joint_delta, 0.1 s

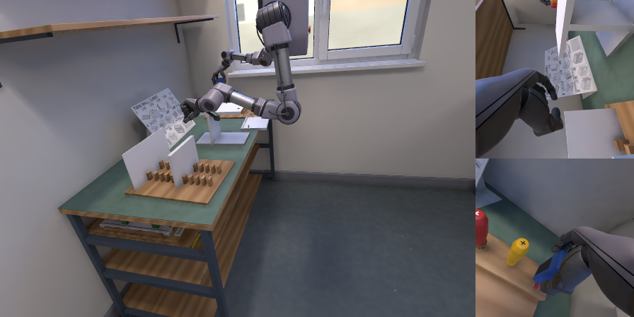R joints 26 42 68 47 -62 -15, 564 -595 1001, 1 0 -100, 100 -2 1, 65, tips 15 7 125, 24 87 125, 5 87 126, -14 87 122, -36 87 109. L joints -15 9 128 34 -45 -81, 480 245 1026, 80 20 -57, -38 90 -21, 6, tips 16 -31 108, 22 -62 110, 5 -43 74, -11 -40 66, -27 -38 59. Torso joints 577. Base. Camera -104 1318 1417, 26 -84 -47, -96 -24 -11

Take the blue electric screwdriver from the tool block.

R501487471496523480501t500500500i500500500r500500500l500500500 L500500500500500500501t500501500i500500500m500500500r500500500l500500500 B500500500
